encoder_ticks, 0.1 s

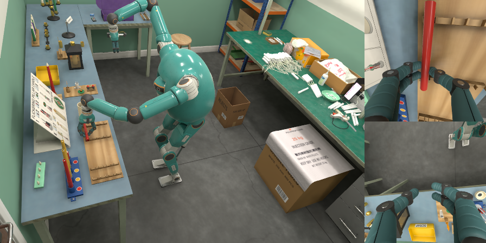R joints 20 130 -3 113 -58 81 117, 359 -429 285, -8 -12 -99, 6 99 -12, 26, tips 0 -22 145, 12 21 146, -12 21 146. L joints 83 29 -55 60 -126 91 -132, 627 132 35, 13 15 -98, -99 -6 -14, 11, tips 0 14 145, 12 -13 146, -12 -14 146. Torso joints 436. Base. Camera 605 1335 1260, -33 -66 -67, -94 32 14
2276,3532,2016,3330,1389,2969,3375,26,0,-22,145,12,21,146,-12,21,146,2995,2375,1427,2733,614,3079,546,11,0,14,145,12,-13,146,-12,-14,146,436,0,0,2048

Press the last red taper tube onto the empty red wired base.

2276,3532,2016,3330,1389,2969,3375,26,0,-22,145,12,21,146,-12,21,146,3011,2392,1434,2760,629,3105,553,0,0,0,138,12,-2,142,-12,-4,141,436,0,0,2048
